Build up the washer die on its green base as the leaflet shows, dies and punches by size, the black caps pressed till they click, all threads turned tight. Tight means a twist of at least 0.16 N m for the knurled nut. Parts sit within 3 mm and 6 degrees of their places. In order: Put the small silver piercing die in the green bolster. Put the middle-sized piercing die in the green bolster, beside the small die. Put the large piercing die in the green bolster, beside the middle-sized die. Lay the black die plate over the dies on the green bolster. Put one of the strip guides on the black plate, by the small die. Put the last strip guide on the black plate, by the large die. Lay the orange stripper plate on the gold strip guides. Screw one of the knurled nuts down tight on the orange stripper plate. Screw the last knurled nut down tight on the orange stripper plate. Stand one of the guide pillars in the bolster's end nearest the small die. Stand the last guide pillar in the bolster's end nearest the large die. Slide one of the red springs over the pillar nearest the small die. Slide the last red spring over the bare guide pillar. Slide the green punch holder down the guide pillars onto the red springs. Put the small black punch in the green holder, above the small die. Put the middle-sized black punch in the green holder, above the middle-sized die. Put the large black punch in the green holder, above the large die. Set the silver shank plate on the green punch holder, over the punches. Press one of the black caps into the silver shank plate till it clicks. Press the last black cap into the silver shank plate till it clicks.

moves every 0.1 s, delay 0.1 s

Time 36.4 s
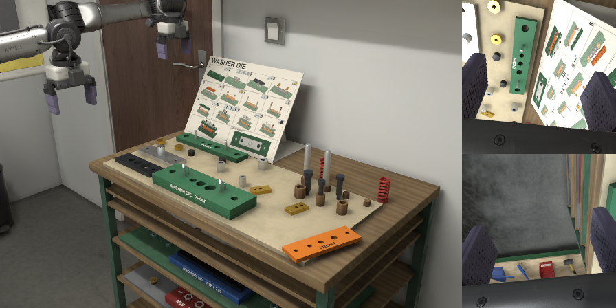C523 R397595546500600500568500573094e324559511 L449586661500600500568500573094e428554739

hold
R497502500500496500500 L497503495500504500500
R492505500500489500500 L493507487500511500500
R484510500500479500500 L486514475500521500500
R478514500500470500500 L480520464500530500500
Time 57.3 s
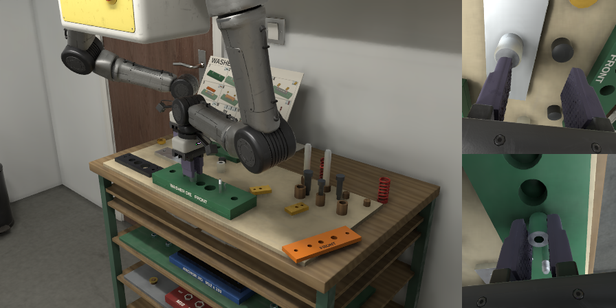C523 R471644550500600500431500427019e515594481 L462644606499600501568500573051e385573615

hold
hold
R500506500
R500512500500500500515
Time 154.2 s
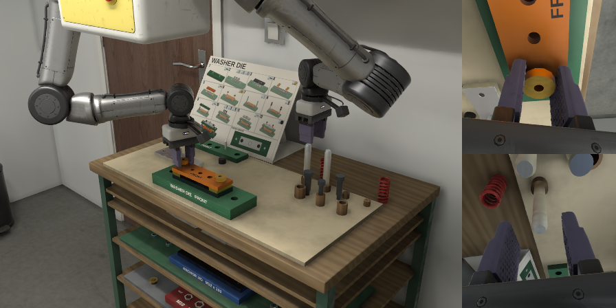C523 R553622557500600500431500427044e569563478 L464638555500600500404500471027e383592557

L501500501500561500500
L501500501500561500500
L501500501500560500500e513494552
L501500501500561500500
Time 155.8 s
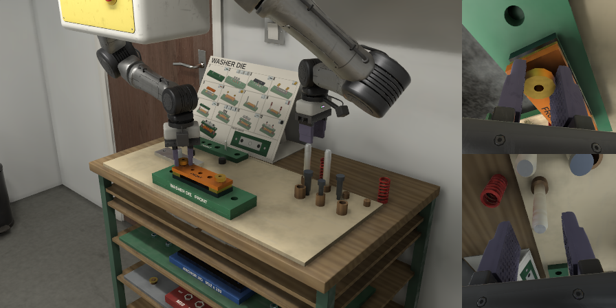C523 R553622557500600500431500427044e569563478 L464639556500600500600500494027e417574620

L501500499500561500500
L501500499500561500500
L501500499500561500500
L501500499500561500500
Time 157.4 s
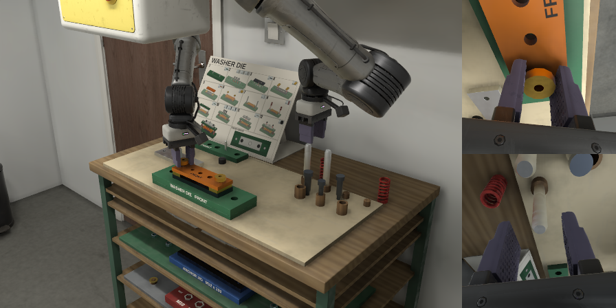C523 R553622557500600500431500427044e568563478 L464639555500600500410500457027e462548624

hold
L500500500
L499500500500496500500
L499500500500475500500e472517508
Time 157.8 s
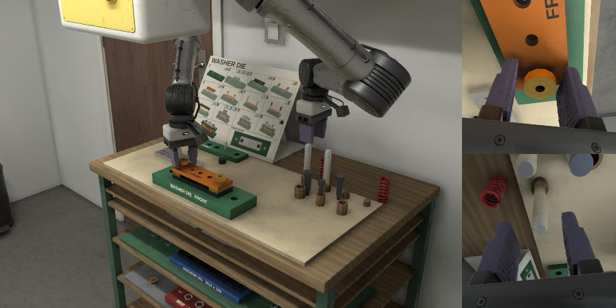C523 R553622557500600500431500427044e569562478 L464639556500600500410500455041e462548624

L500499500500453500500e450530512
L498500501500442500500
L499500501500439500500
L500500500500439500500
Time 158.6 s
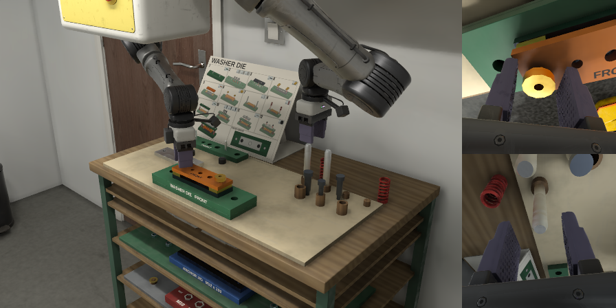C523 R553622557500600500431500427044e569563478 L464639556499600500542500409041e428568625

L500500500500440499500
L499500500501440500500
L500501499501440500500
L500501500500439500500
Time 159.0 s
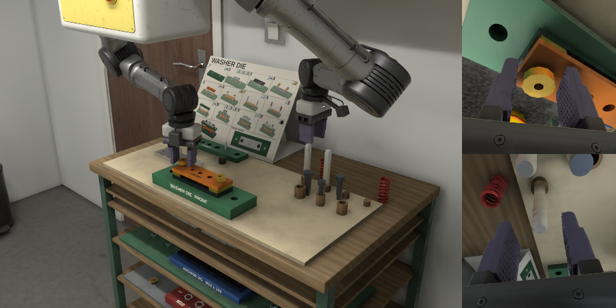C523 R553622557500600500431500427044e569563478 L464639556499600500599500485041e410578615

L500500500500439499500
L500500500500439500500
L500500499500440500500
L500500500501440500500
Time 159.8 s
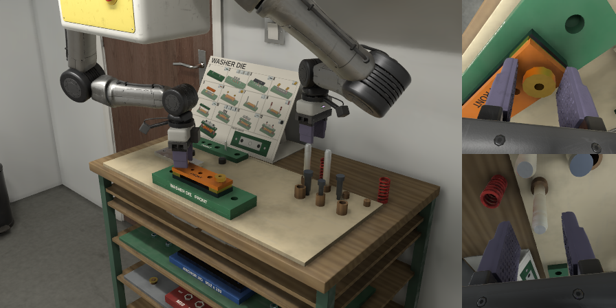C523 R553622557500600500431500427044e569563478 L464639556500600499495501600041e389589588

L500500500501439500500
L500500500500439500500
L500500500500440500500e490503451
L501500499501439500500
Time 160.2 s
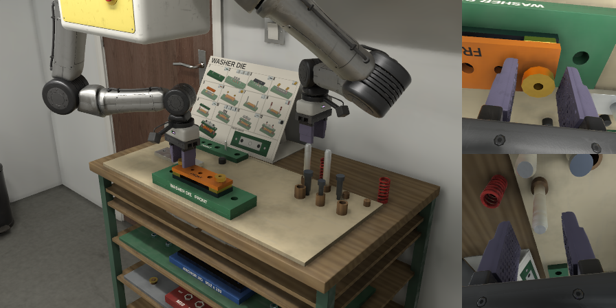C523 R553622557500600500431500427044e569563478 L464639556500600499420500560041e383592567

L501500499501439500500
L500500499501440500500e500497443
L500500500501440500500
L501500500501440499500e509492442
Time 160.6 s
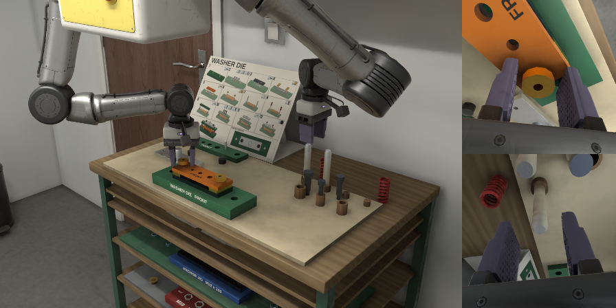C523 R553622557500600500431500427044e569563478 L464639556499600500403499476041e384591543

L501500499501439499500
L501500500501439500500e520486442
L501499500500444500477
L501499500500464500500
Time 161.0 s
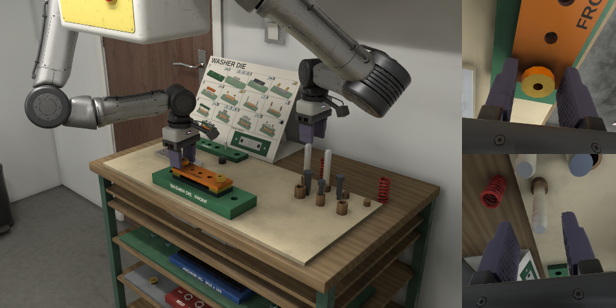C523 R553622557500600500431500427044e569563478 L464639556500600499456499410041e391585519

hold
L501500501501498500500
hold
hold
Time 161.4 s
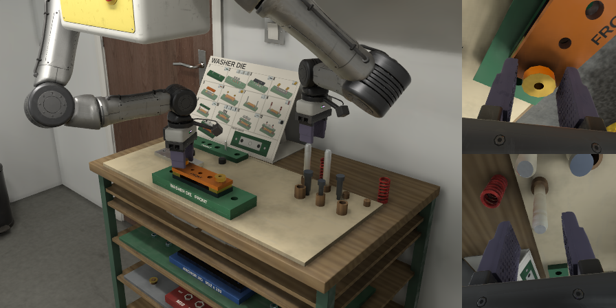C523 R553622557500600500431500427044e569563478 L464639556500600500467500406036e393584516

hold
hold
hold
hold
L501500500500525500500e487509525
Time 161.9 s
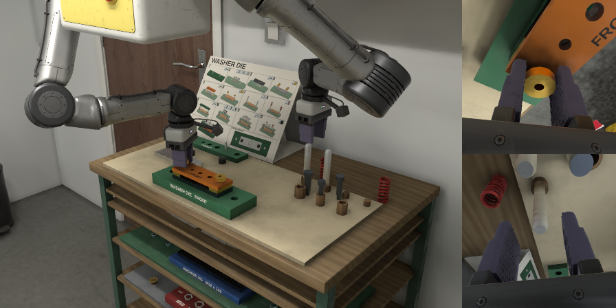C523 R553622557500600500431500427044e569563478 L464639556500600500467500406027e393584516

L501500500500549499500
L501500500500561499500e476516558
L501500500500561500500
L501500499500562500500e487511562
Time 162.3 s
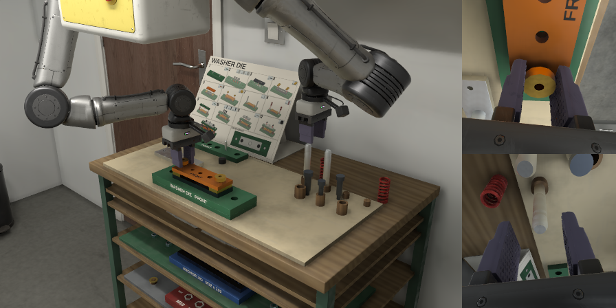C523 R553622557500600500431500427044e569563478 L464639556500600500410500456027e385590537

L501500499500561500500
L501500499499562500500
L500500499499562500500e501501560
L500500499500561500500
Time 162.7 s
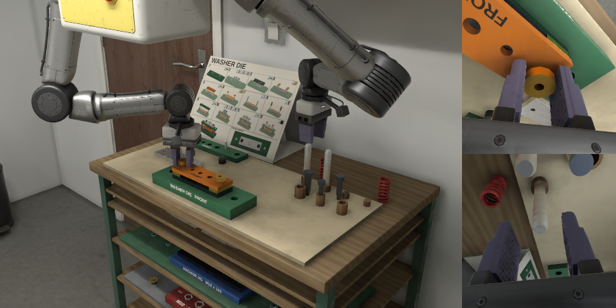C523 R553622557500600500431500427044e569563478 L464639556500600500409500542027e383592562

L500500499500561500500
L500500499500560500500
L500500500500561500500
L500500500500561500500
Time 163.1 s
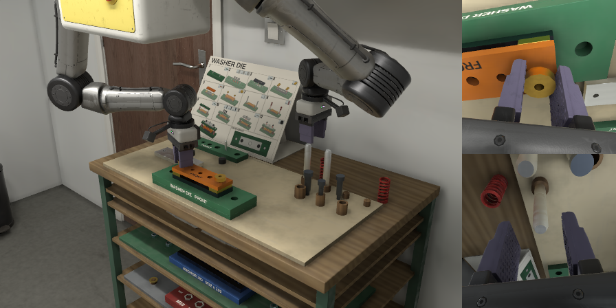C523 R553622557500600500431500427044e569563478 L464639556500600500475500597027e387590583

L500500500500561500500e520490545
L500500500500560500500
L500500500500560500500
L500500500500561500500
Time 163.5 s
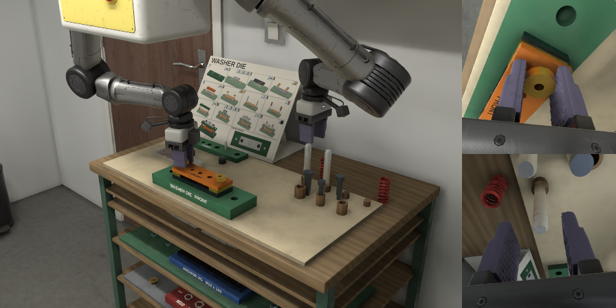C523 R553622557500600500431500427044e569563478 L464639555500600500559500581027e396586600

L500500500500561500500
L500500501500561500500
L500500501500561500500
L500500501500560500500
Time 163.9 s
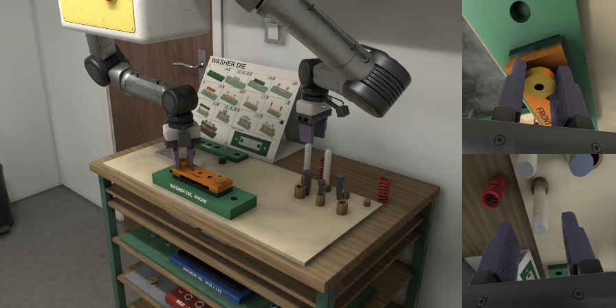C523 R553622557500600500431500427044e569563478 L464639555500600500600500506027e407580613

L501500501500561500500
L501500501500561500500
L501500501500561500500
L501500500500560500500e540478518
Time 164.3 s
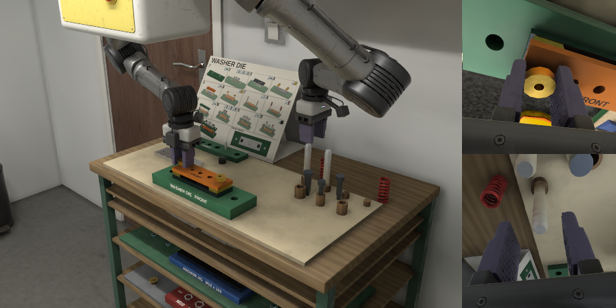C523 R553622557500600500431500427044e569563478 L464639555500600500575500434027e417574620

L501500500500561500500
L501500500500561500500
L502500500500561499500
L502500500500561499500
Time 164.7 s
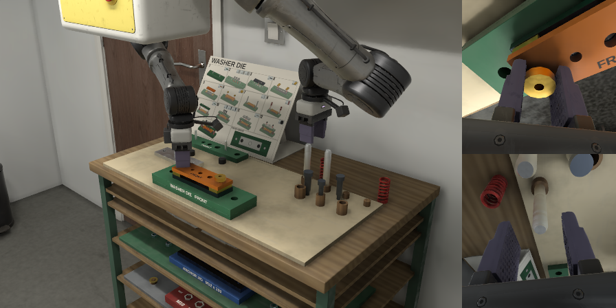C523 R553622557500600500431500427044e569563478 L464639556500600500497500400027e433565626

L502500499500560500500
L502500499500560500500
L501500499500557499514
L501499499500537499500
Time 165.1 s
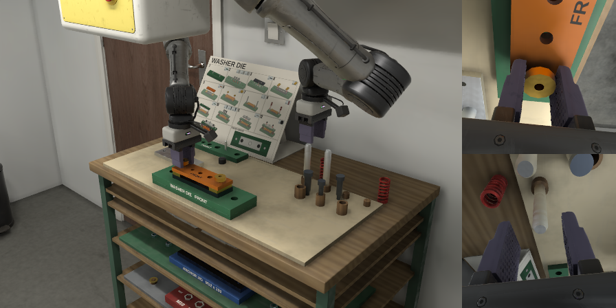C523 R553622557500600500431500427044e569563478 L464639556500600500416500446027e458550625

L501499499500514500500
hold
hold
hold
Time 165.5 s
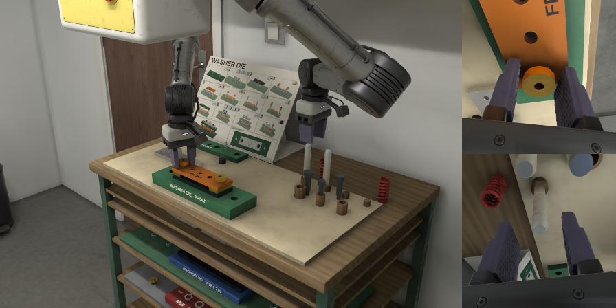C523 R553622557500600500431500427044e569563478 L464639556500600500410500457041e461548624

hold
hold
hold
L500500500500476500500e477514506
L501500499500451500500e445533511
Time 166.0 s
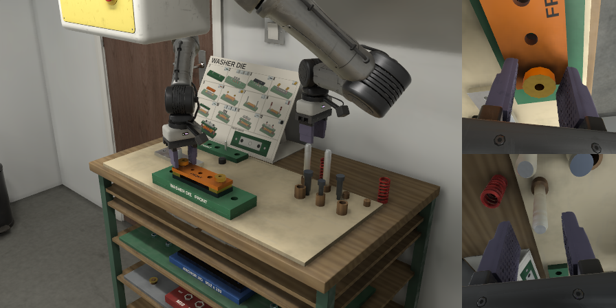C523 R553622557500600500431500427044e569563478 L465639555500600500416500446041e458550625

L498501500500440500500e434539507
L498501501500439500500
L501500501500439499500
L501500501500439500500
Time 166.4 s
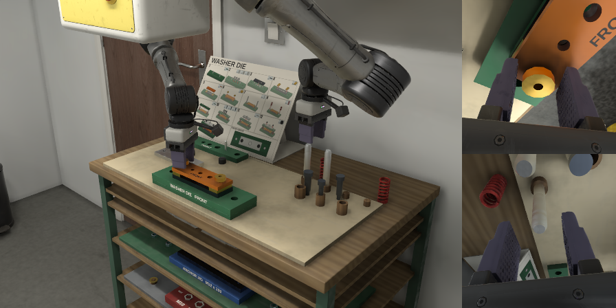C523 R553622557500600500431500427044e569562478 L464639556500600500488500401041e434564626

L499501500500439500500
L499501500501439500500
L500500500501439500500
L500500500500439500500
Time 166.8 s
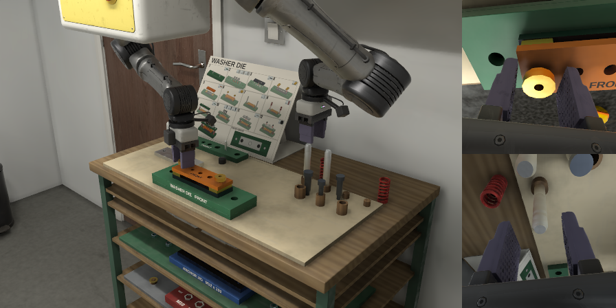C523 R553622557500600500431500427044e569562478 L464639556499600500569500428041e418574620

L500500500500440499500
L500501500501440499500
L500500499501440500500
L500500499500439500500
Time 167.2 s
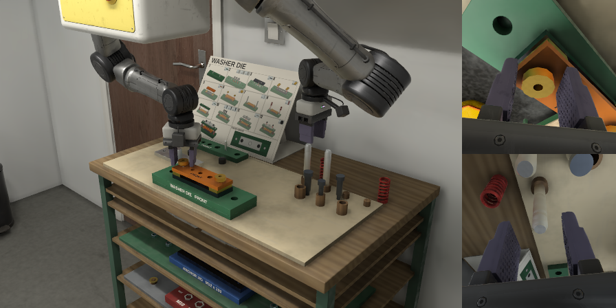C523 R553622557500600500431500427044e568562478 L464639556500600500600500507041e405581610

L500500500500439500500
L499501500500439500500
L500500500500440500500
L500500499501440500500
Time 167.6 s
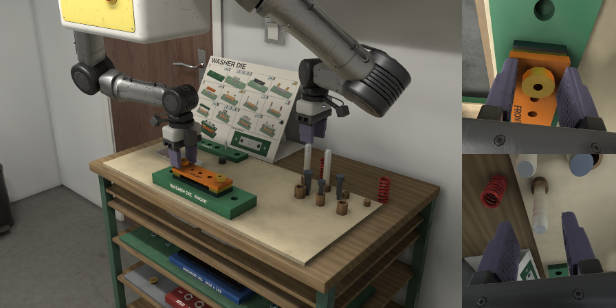C523 R553622557500600500431500427044e568562478 L464639556500600499566501575041e396585601

L500500499501440500500
L500501499500439500500
L500500500500439500500
L500500500501440500500
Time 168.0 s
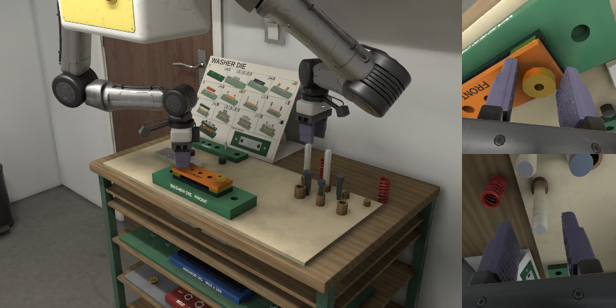C523 R553622557500600500431500427044e569562478 L464639556500600499473501596041e386591579

L500500500501440500500
L500500500501440500500e492503449
L501500500501440500500
L501500500501439500500
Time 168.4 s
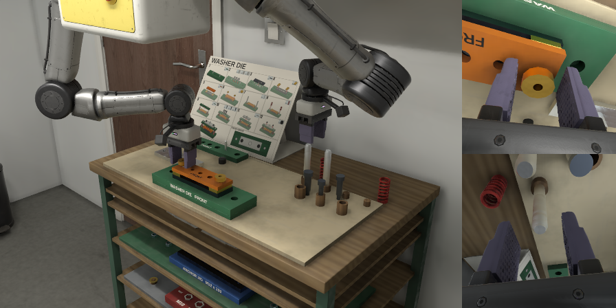C523 R553622557500600500431500427044e569563478 L464639556499600500409500541041e383592557

L501500499500439499500e504495442
L500500499500439499500
L501499500501440500500
L501499499501440500500e519486442
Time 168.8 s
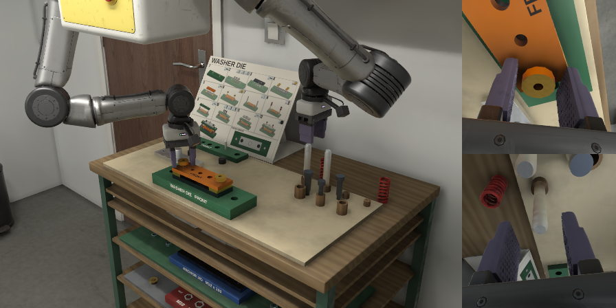C523 R553622557500600500431500427044e569563478 L464639556500600499411500455041e386589532

L501499499501440500500e520486452
L501500500501443500477e518488464
L501500500500464500500
L501500500500487500500
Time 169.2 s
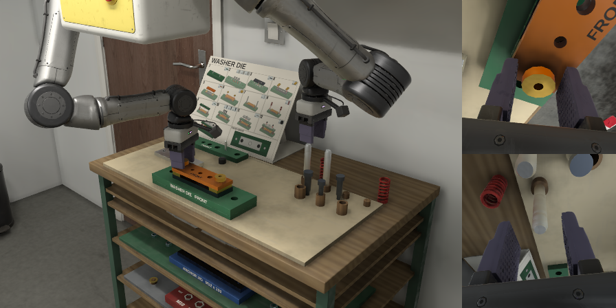C523 R553622557500600500431500427044e569563478 L464639555500600499465499406041e393584516

hold
hold
hold
hold
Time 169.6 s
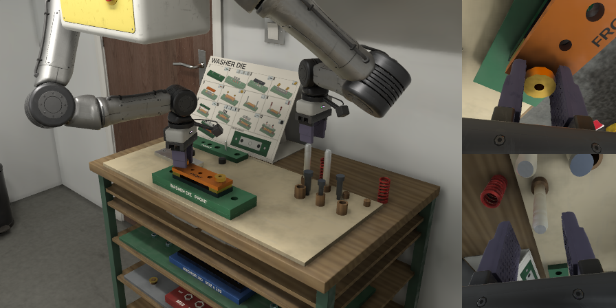C523 R553622557500600500431500427044e569563478 L464639556500600500467500406027e394584516

hold
L501500500500524500500e487508524
L501500500500549499500
L501500500500561499500e476516559
L501500499500561500500
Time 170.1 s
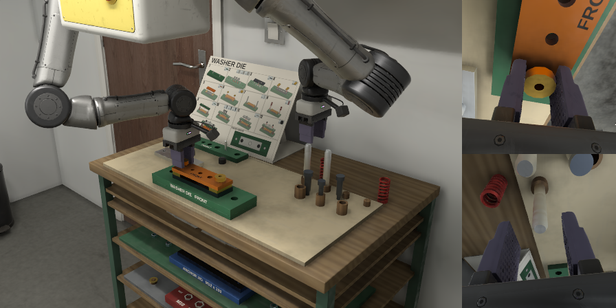C523 R553622557500600500431500427044e568563478 L464639556500600500422500437027e387588531

L501500499500561500500e486511561
L501500499500562500500
L501500499500561500500
L500500499500561500500
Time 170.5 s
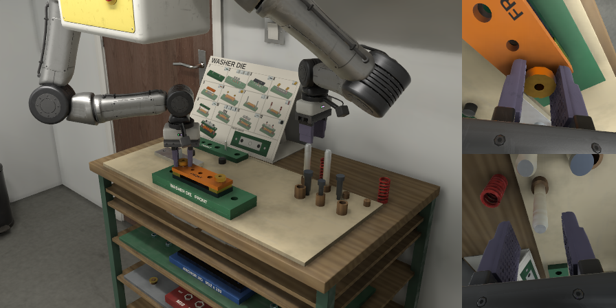C523 R553622557500600500431500427044e569563478 L464639556500600500402500521027e383592556

L500499499500561500500e505499558
L500499499499561500500
L500499499499560500500
L500499499500560500500
